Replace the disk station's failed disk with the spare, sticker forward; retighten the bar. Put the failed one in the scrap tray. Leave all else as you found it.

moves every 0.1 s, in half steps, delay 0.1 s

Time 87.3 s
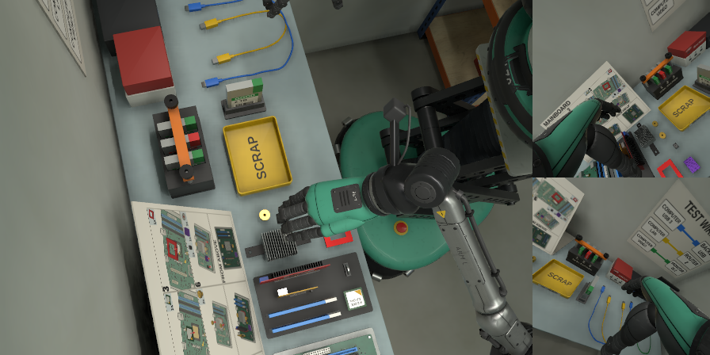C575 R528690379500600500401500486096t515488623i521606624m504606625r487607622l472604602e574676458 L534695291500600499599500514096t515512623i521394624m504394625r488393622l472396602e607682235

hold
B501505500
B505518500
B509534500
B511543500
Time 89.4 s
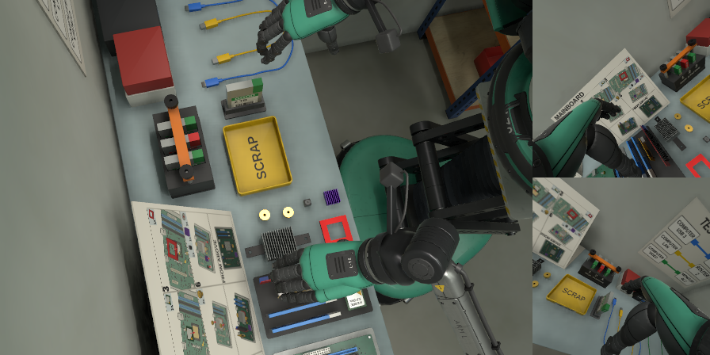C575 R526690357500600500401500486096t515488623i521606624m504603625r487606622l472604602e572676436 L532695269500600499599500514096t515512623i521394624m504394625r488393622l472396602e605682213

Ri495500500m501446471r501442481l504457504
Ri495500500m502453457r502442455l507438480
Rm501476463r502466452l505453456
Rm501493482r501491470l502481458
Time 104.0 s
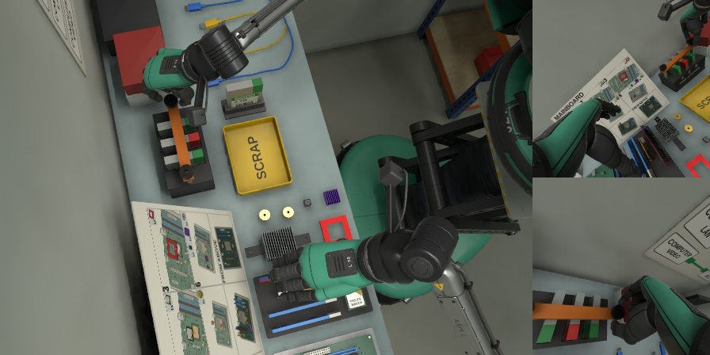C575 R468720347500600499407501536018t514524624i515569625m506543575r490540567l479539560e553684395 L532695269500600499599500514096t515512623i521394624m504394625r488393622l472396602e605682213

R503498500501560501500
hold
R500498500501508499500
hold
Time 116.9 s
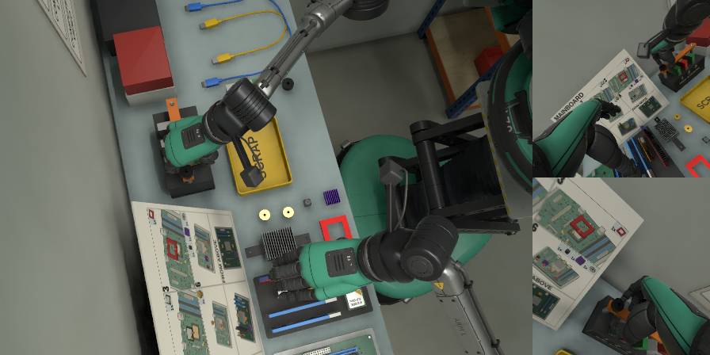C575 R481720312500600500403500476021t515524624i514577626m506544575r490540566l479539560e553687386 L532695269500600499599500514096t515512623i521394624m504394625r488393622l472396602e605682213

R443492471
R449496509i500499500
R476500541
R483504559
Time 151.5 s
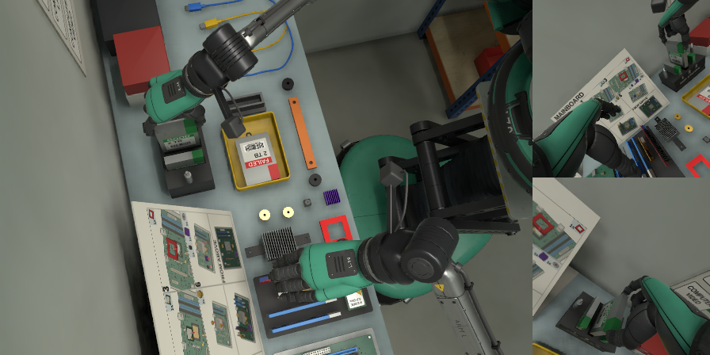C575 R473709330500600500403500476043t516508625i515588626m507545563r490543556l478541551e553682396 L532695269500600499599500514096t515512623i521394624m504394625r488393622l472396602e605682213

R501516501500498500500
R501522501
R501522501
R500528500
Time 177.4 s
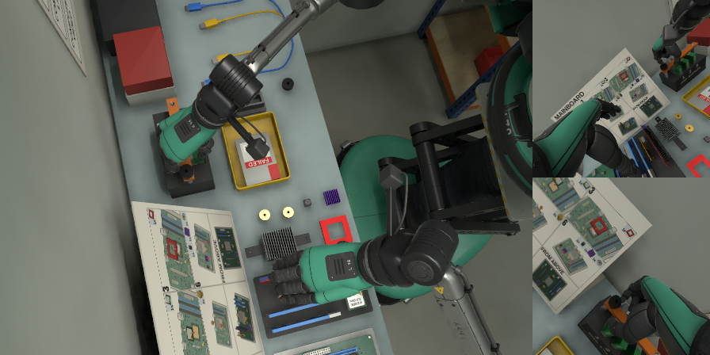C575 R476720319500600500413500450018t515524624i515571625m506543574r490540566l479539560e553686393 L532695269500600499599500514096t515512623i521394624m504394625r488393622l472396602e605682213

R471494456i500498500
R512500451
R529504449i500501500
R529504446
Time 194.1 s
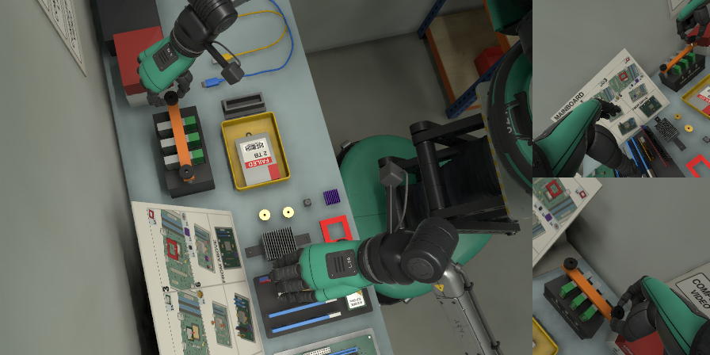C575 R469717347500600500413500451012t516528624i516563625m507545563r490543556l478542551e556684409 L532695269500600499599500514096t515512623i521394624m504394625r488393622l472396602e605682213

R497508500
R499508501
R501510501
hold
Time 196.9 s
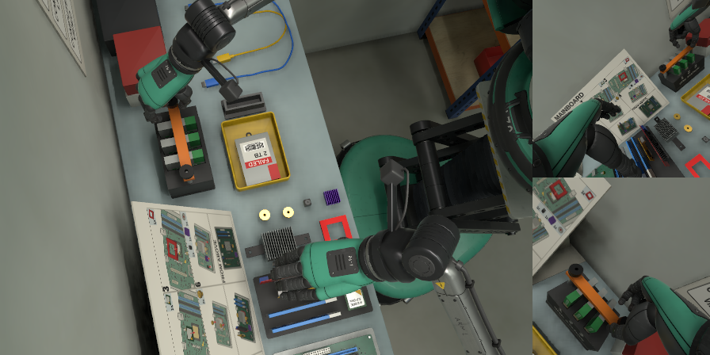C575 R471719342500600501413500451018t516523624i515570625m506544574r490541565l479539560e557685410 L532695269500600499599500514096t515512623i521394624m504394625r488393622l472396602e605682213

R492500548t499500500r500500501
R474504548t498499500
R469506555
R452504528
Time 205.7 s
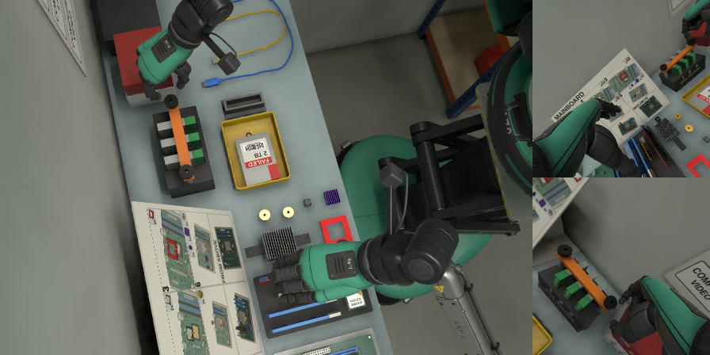C575 R464720352501600500413500451018t516524624i515570625m506544574r490541566l479539560e555684407 L532695270500600499599500514096t515512623i521394624m504394625r488393622l472396602e605682213

R513496450i500499500
R532498446
R531500445
R551498470t513500501e510504526
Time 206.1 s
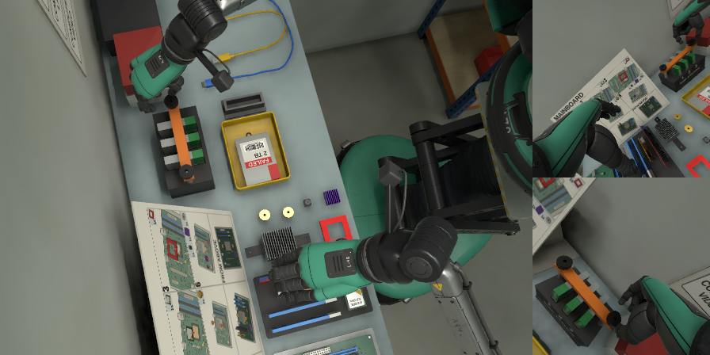C575 R466720344500600501413500451021t498521622i515570626m506544574r490541566l479539560e555684404 L531695270500600499599500514096t515512623i521394624m504394625r488393622l472396602e604682213

R569496501t520503502e523506563
R535496535t511506500e522502556
R492502545t501502500
R472502550t498500500
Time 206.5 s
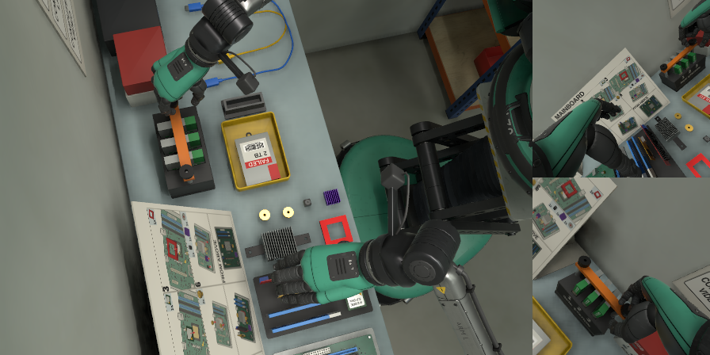C575 R473719346499600500413499450018t518524624i516570626m506544574r490541566l479539560e558685413 L532695269500600500599500514096t515512623i521394624m504394625r488393622l472396602e605682212

R472502558t497500500
R464502547
R467502509i498492499
R489498470i500498499
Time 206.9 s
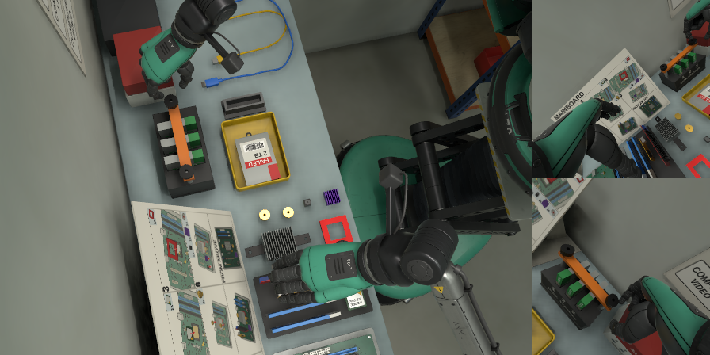C575 R467720353500600500413500451018t515524624i515570626m506544574r490541566l479539560e557684411 L532695270500600499599500514096t515512623i521394624m504394625r488393622l472396602e605682213

R510498458i500499500
R516498467
hold
hold
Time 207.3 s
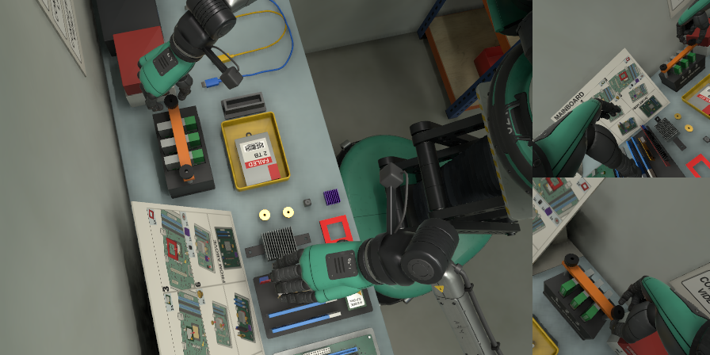C575 R468720346500600500413500451018t515524624i515570626m506544574r490541566l479539560e556684409 L532695269500600500599500514096t515512623i521394624m504394625r488393622l472396602e605682213

hold
hold
hold
R501498499
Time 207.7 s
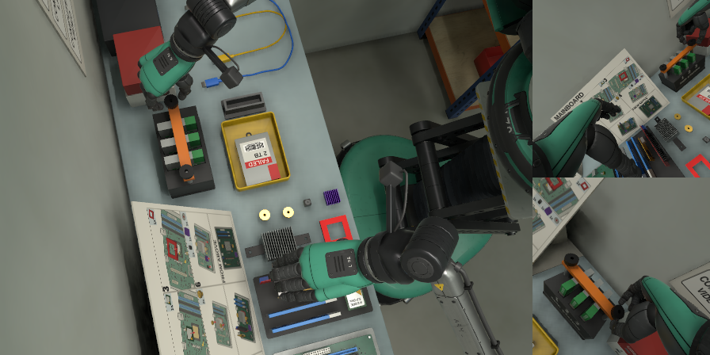C575 R468720347500600500413500451018t515524624i515570626m506544574r490541566l479539560e556684409 L532695269500600499599500514096t515512623i521394624m504394625r488393622l472396602e605682213

R503498500
hold
hold
hold
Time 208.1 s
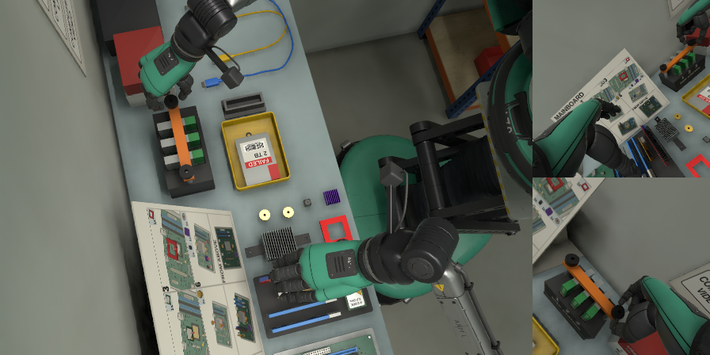C575 R469720347500600500413500451018t515524624i515570626m506544574r490541566l479539560e556684409 L532695269500600499599500514096t515512623i521394624m504394625r488393622l472396602e605682213

Rt500503500i500496500
Rt500505500i500494500
Rt500505500i500494500
Rt500505500i501494500
Rt500503499i501495499
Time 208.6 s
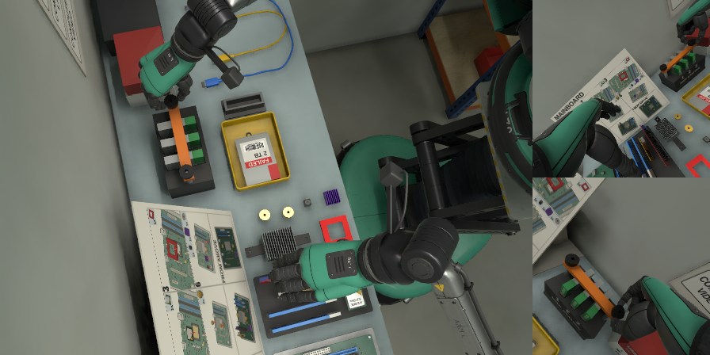C575 R469720347500600500413500451011t515528625i515565626m506544574r490541566l479539560e556684409 L532695269500600499599500514096t515512623i521394624m504394625r488393622l472396602e605682213

Rt501510497i502488496m500500498r500500498l500500498
Rt501516495i502482494m500500497r500500497l501500497
Rt502518494i503481493m500500497
Rt502519494i503481493m500500497r500500497l501501497
R500498500500508500500m500500497r500500497
R500498500500516500500m500500497r500500497l500500498
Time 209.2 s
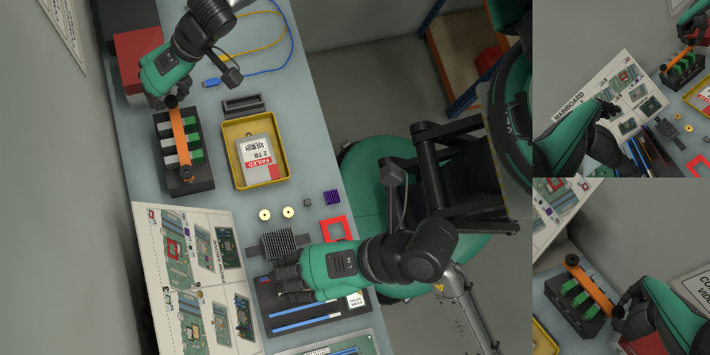C575 R469720347500600500413500451010t515529624i516564625m506544570r490541562l479540556e556684409 L532695269500600499599500514096t515512623i521394624m504394625r488393622l472396602e605682213

R500498500500524500500m500500497r500500497l500500498
R501498501500530500500
R501498501500534500500m500500497r500501497l500501498
R501498501500536500500e496490496
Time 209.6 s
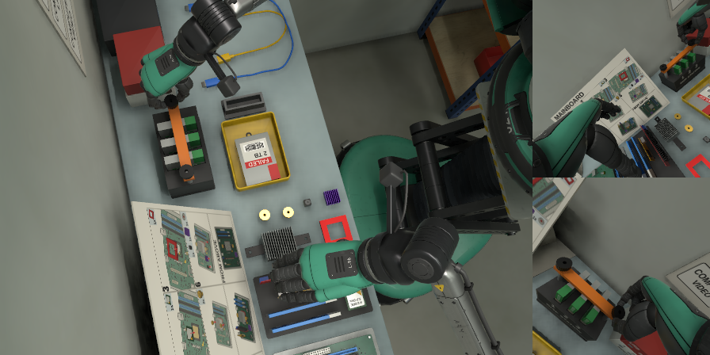C575 R469720347500600500405500468010t513529624i516564625m506544566r490541559l479540553e556684408 L532695269500600499599500514096t515512623i521394624m504394625r488393622l472396602e605682213

R501498501500536500500t506518495m500500497l500501498
R500498503501534501500t508519495m500501498r499501499
R501498501500494500500
hold
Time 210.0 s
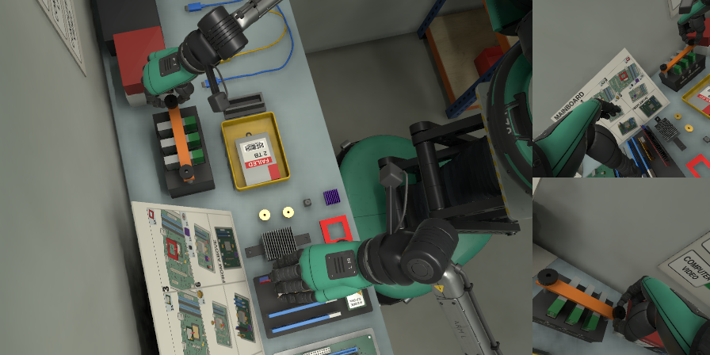C575 R469720346500600500401500489010t512529624i516563625m506545563r490542557l478541551e555683407 L532695269500600499599500514096t515512623i521394624m504394625r488393622l472396602e605682213

hold
hold
hold
Rt504514496i501486496r500501499
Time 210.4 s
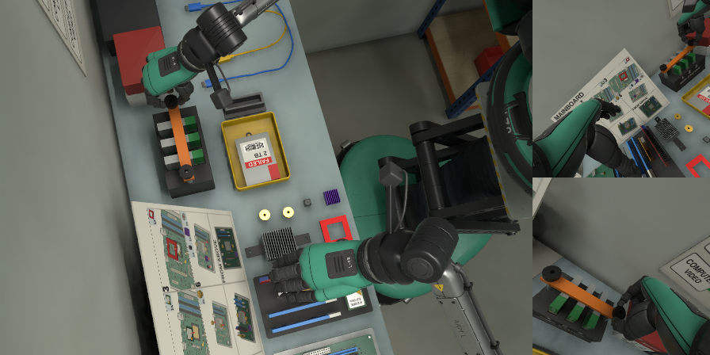C575 R469720346500600499402500480010t515530624i516563625m506545563r490542557l478541551e556683408 L532695269500600499599500514096t515512623i521394624m504394625r488393622l472396602e605682213

Rt501505499i500495499
R500496503t500499500i500501500r500499500
R500494503t500499500r500499500
R500494503t500498500i500501500
R501490501t500498500i500501500
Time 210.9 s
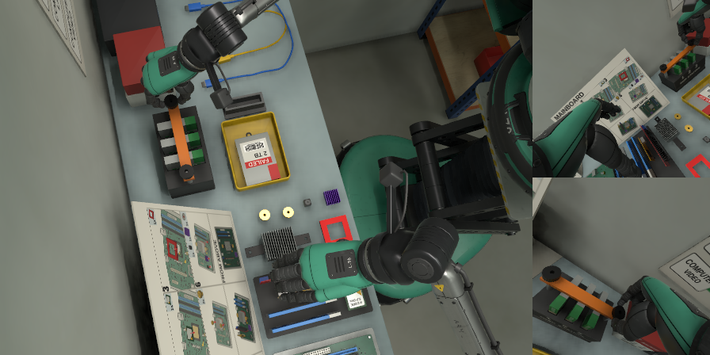C575 R469719346500600500402500480013t514527625i516566626m506545563r490542556l478541551e556683408 L532695269500600499599500514096t515512623i521394624m504394625r488393622l472396602e605682213

R501476501t500494500i500505500m500500502r500500502l500499501
R506462500t501490500i500512499m500499505r500499504l501498503
R524450505t501486500i500516500m500498507l500499505
R548446510500498500500t501484500i500517500m500499507r500499506l500499504
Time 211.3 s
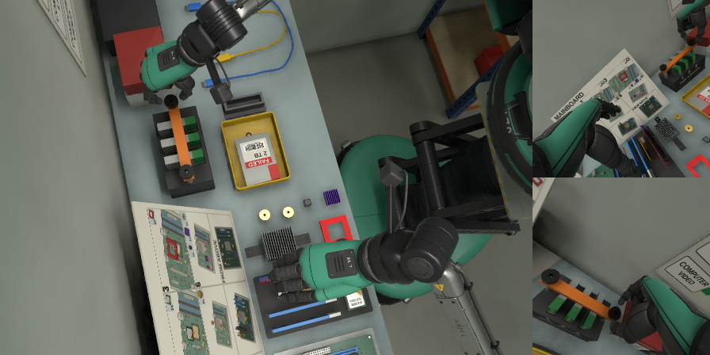C575 R469714347500600499402500480025t515519625i516575625m506544567r490541559l479540553e556681409 L532695269500600499599500514096t515512623i521394624m504394625r488393622l472396602e605682213

R571444519500496500500t500487500i499511500m500500505
R588448522501496499500m500500504r500500504l501500502e528482566
R594452525501494499500m500500502r500500502
R588454522r500500502l500500502
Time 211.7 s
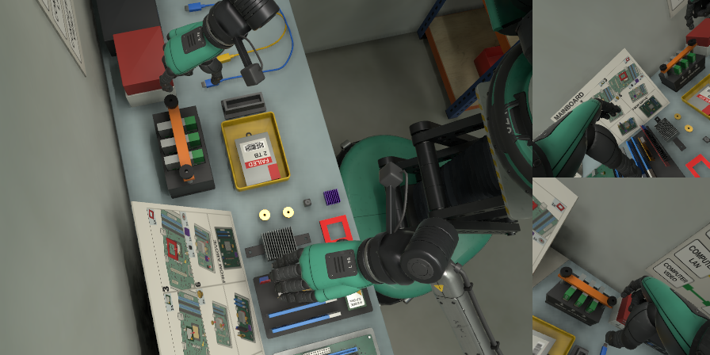C575 R484703350499600500402499478046t515505625i515589625m506543574r490540565l479539557e561678422 L532695269500600499599500514096t515512623i521394624m504394625r488393622l472396602e605682213

R570464517500496497500l500500502
R551476511
R527488505
hold
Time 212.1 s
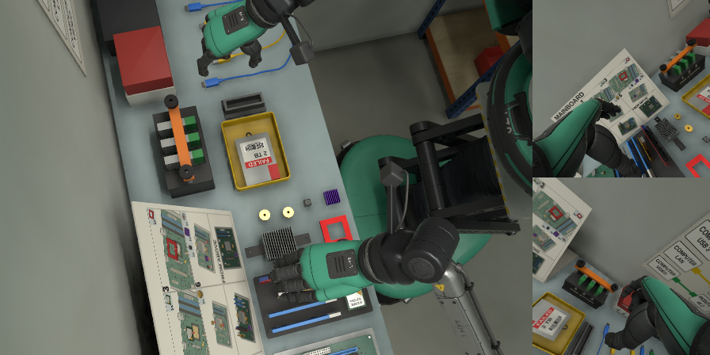C575 R497696354499600500403499476047t515504625i515589625m506543574r490540566l478539559e565677428 L532695269500600499599500514096t515512623i521394624m504394625r488393622l472396602e605682213

hold
L500500500
hold
hold
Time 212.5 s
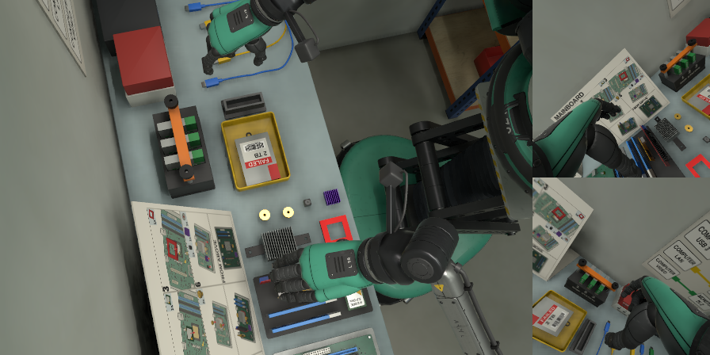C575 R498696354500600500403500476047t515504625i515589625m506543574r490540566l478539559e565676428 L532695269500600499599500514096t515512623i521394624m504394625r488393622l472396602e605682213

hold
hold
hold
hold
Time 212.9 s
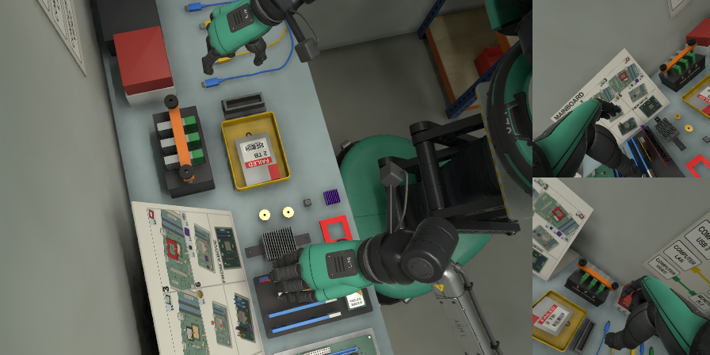C575 R498696354500600500403500476047t515504625i515589625m506543574r490540566l479539559e565676428 L532695269500600499599500514096t515512623i521394624m504394625r488393622l472396602e605682213

hold
hold
hold
hold
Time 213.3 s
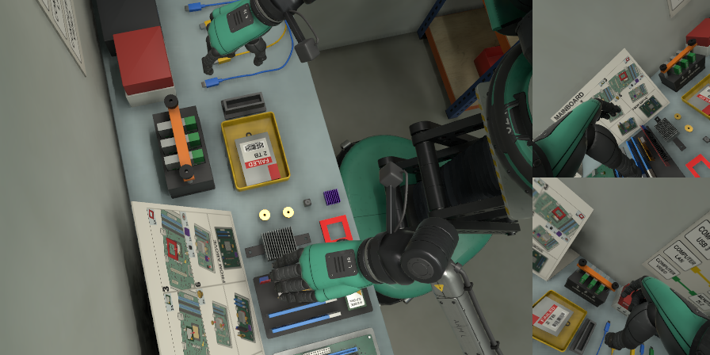C575 R498696354500600500403500476047t515504625i515589625m506543574r490540566l479539559e565676428 L532695269500600499599500514096t515512623i521394624m504394625r488393622l472396602e605682213

done
